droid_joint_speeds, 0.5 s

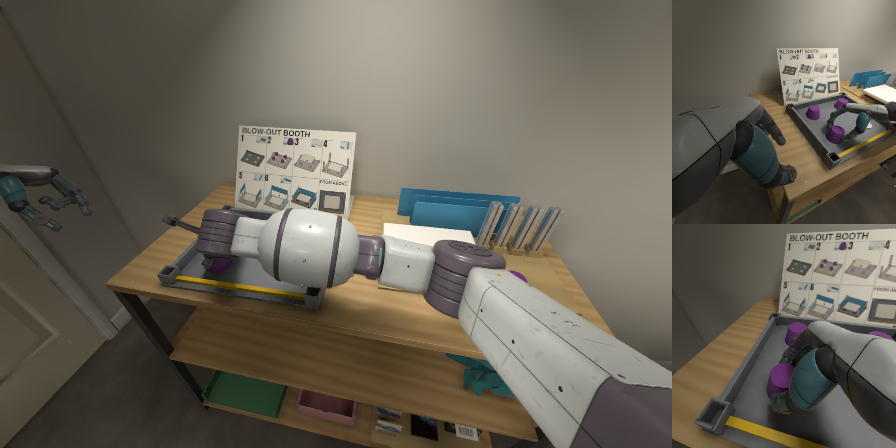R joints 96 12 -78 93 25 -74 110, 807 228 48, 18 49 -85, 94 -34 1, 50, tips 21 21 153, 30 90 154, 6 93 154. L joints 91 44 -15 49 85 -101 -22, 825 523 189, -28 -50 -82, -88 48 1, 25, tips 21 -26 154, 22 -90 155, 9 -54 93. Torso joints 407. Base. Head -9 36. Camera 233 -13 534, 80 -12 -59, -15 -99 0

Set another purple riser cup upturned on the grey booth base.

[0.01, 0.00, -0.01, 0.00, 0.00, 0.00, 0.01, 0.55, 0.002, -0.022, 0.002, 0.000, 0.011, 0.001, 0.000, 0.010, 0.002, 0.00, 0.00, 0.00, 0.00, 0.00, 0.00, 0.00, 0.79, 0.000, 0.000, 0.000, 0.000, 0.000, 0.000, 0.000, 0.000, 0.000, -0.001, 0.000, 0.000, 0.000, 0.00, 0.00]
